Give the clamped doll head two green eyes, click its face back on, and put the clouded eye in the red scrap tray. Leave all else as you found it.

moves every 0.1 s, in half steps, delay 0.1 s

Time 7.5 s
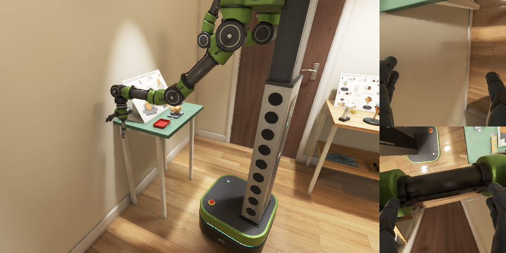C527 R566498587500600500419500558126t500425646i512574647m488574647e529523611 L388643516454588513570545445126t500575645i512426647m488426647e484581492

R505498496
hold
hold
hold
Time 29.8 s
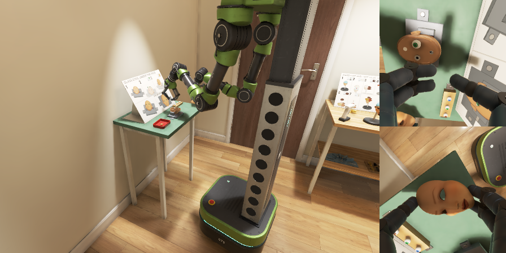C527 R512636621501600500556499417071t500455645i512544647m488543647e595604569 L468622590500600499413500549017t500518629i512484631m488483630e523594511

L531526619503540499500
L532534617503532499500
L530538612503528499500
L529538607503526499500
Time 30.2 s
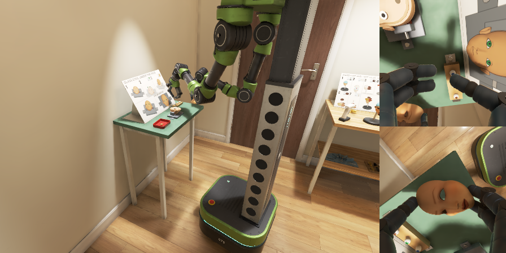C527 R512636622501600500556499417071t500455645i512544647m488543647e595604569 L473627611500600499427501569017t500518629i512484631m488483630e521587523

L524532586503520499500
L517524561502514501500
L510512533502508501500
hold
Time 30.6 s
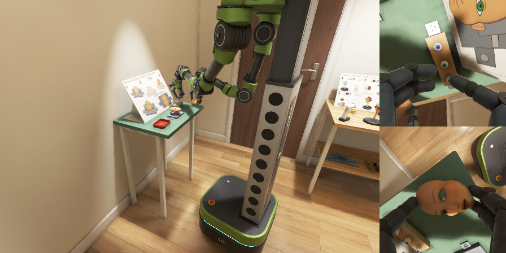C527 R512636622501600500556499417071t500455645i512544647m488543647e595604569 L477633626500600499437501577017t500518629i512484631m488483630e520580532

hold
hold
hold
hold
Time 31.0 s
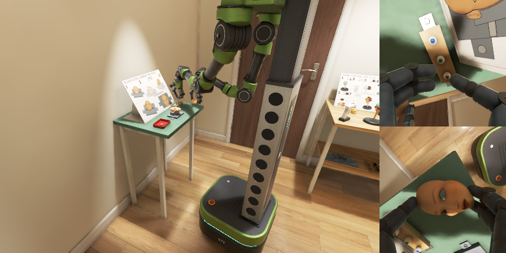C527 R512636621501600500556499417071t500455645i512544647m488543647e595604569 L477633627500600500437500578017t500518629i512484631m488483630e520579532

L499514497
L499530497
L500544496
L500546496
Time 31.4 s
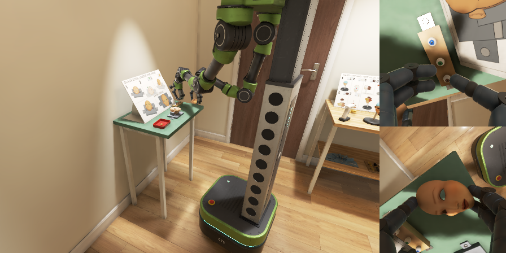C527 R512636622501600500556499417071t500455645i512544647m488543647e595604569 L477637627500600500437500578017t500518629i512484631m488483630e520579532

L500542496
L499534497
L499520497
L501508498
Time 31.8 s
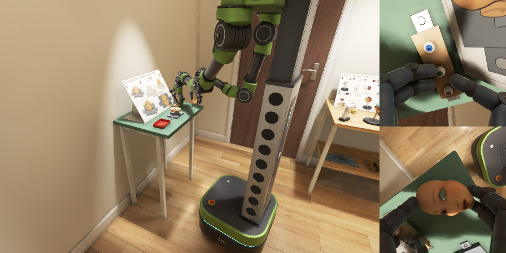C527 R512636622501600500556499417071t500455645i512544647m488543647e595604569 L477644626500600500437500578017t500518629i512483631m488483630e520579533

hold
hold
hold
L502500496
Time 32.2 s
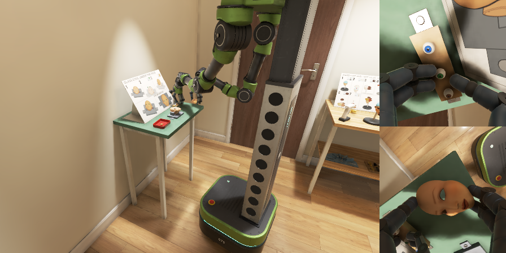C527 R512636622501600500556499417071t500455645i512544647m488543647e595604569 L477644627500600500437500578017t500518629i512483631m488483630e520579533

hold
Lt500500501
Lt500496500i500505500m500505500
hold
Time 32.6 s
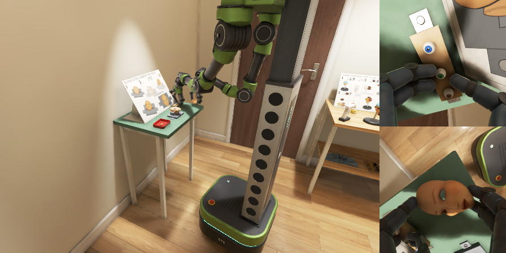C527 R512636622501600500556499417071t500455645i512544647m488543647e595604569 L477644626500600500437500578016t500517629i512484631m488484630e520579532

Lt500495500i500505500
Lt500496500i500500499m500505500
L501500498t500496500m500505500
Lt500496500m500505500
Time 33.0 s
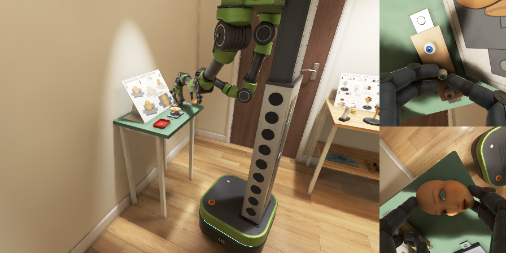C527 R512636622501600500556499417071t500455645i512544647m488543647e595604569 L477644626500600500437500578006t500511629i512486630m488491631e520579532

Lt500498501m500505500
Lt500501500m500500499
Lt500498499i500503499m500501499
Lt500495496i500506497m500503497
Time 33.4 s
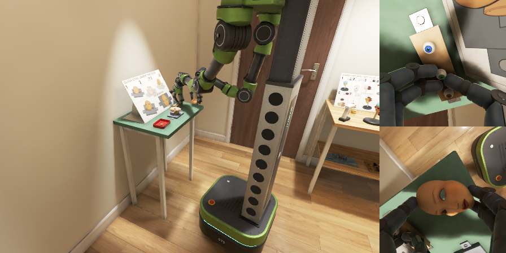C527 R512636622501600500556499417071t500455645i512544647m488543647e595604569 L477644626500600500437500578004t500510629i512485630m488493630e520579532

Lt500493495i500507497m500505497
Lt500494496
Li500507497
Lt500498500i500506498m500500501
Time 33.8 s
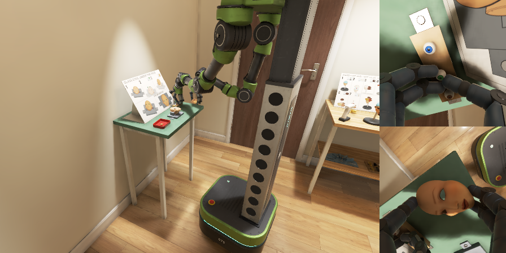C527 R512636622501600500556499417071t500455645i512544647m488543647e595604569 L477644626500600500437500578000t500508627i512486630m488497627e520579532

L501498498t500500502i500504499m500498502
L501500498t500500501
hold
Lt500497499i500505498m500501500
